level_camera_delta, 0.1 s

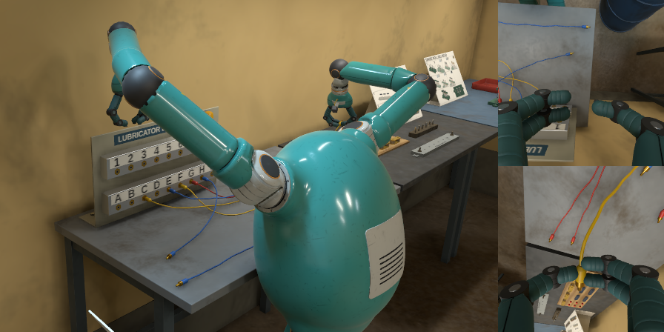R 368 621 2061, 14 95 28, -94 5 33, 4, tips 0 -12 129, 12 8 130, -12 10 131. L -291 475 1488, 9 99 -9, -66 -1 -75, 24, tips 0 22 129, 12 -20 130, -12 -20 130. Base. Camera 861, 2 36 93, 100 -5 0

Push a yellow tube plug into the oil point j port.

R494463522506476494496t500514491i500489494m500487493 L500500500500500500499t500500500i500500500m500501500
